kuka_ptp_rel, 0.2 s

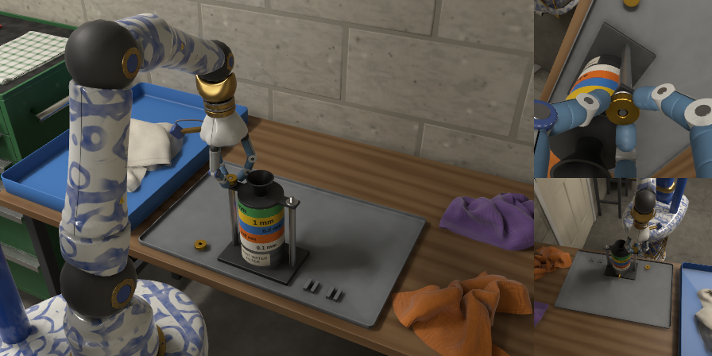R joints -18 10 11 110 -7 60 7, 414 166 198, 3 -7 -100, 90 43 0, 24, tips 0 -20 147, 18 7 146, -15 12 147. Torso joints 498. Base. Camera -129 -690 912, 49 65 -58, 79 -61 -3

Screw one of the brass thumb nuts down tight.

PTP_REL {A1 0.10, A2 -0.02, A3 0.08, A4 0.06, A5 -0.01, A6 -0.09, A7 -0.84}
GRIP(25.7)
SET_thumb({thumb_x 0.0, thumb_y -2.8, thumb_z 0.6})
SET_index({index_x 2.2, index_y 0.2, index_z 0.6})
SET_middle({middle_x -2.6, middle_y 2.8, middle_z 0.8})
